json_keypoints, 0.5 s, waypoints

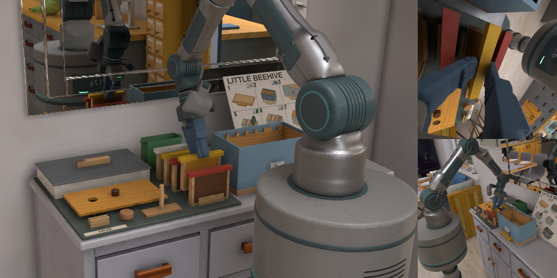R 484 54 136, -45 -1 -89, -89 -1 45, 19. Base. Camera -911 869 748, 81 -48 -33, -50 -86 3
{"arm": {"points": [538.2, 54.4, 242.7, 501.3, 53.8, 126.8, 466.3, 53.4, 144.6]}, "base": [0.0, 0.0, 0.000]}

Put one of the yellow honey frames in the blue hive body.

{"arm": {"points": [538.1, 54.4, 316.7, 497.0, 53.7, 203.0, 470.6, 53.5, 216.4]}, "base": [0.1, 0.2, 0.000]}
